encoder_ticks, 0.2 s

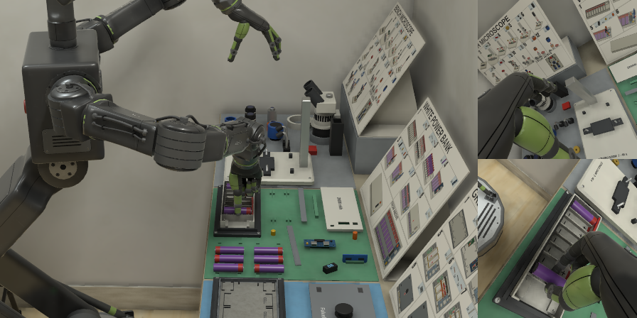R joints 95 54 -110 111 98 -55 -27, 405 -192 823, -7 -27 -96, 17 95 -27, 6, tips 15 32 124, 16 60 125, 7 45 63, -10 43 56, -22 42 51. L joints 113 28 -80 101 78 -95 71, 490 68 1117, 0 0 -100, -100 0 0, 96, tips 15 12 123, 21 -106 124, 4 -106 125, -13 -107 122, -28 -104 102. Torso joints 354. Base. Camera 112 -1842 1743, 16 89 -43, 98 -17 1
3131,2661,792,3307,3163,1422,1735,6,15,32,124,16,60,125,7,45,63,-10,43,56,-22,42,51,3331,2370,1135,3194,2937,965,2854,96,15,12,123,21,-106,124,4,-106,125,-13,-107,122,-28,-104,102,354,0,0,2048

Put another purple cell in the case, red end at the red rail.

3131,2662,791,3307,3162,1422,1736,0,16,38,123,17,54,124,7,45,63,-10,44,55,-22,42,50,3330,2371,1135,3194,2937,965,2854,96,15,12,123,21,-106,124,4,-106,125,-13,-107,122,-28,-104,102,354,0,0,2048
